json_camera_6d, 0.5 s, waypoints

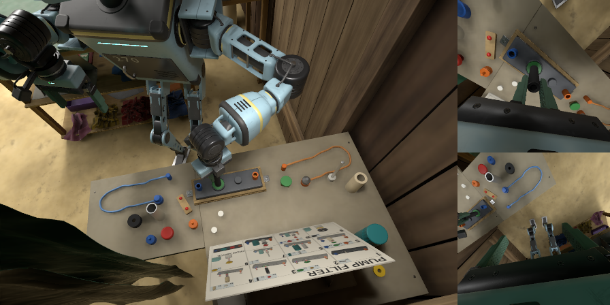R -386 -125 680, 5 48 88, -98 -12 12, 110. L -42 73 839, 6 49 87, 80 -55 25, 23. Base. Camera 889, -6 -48 -87
{"right": {"position": [-0.386, -0.125, 0.680], "rotation": [-0.167, 0.869, -0.465, -0.985, -0.123, 0.125], "gripper": 0.110}, "left": {"position": [-0.042, 0.073, 0.839], "rotation": [-0.597, -0.680, 0.426, 0.800, -0.547, 0.248], "gripper": 0.023}, "base": [0.000, 0.000, 0.000]}

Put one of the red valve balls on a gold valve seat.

{"right": {"position": [-0.386, -0.125, 0.680], "rotation": [-0.167, 0.869, -0.465, -0.985, -0.123, 0.125], "gripper": 0.110}, "left": {"position": [-0.043, 0.069, 0.831], "rotation": [-0.597, -0.680, 0.426, 0.800, -0.546, 0.248], "gripper": 0.033}, "base": [0.000, 0.000, 0.000]}
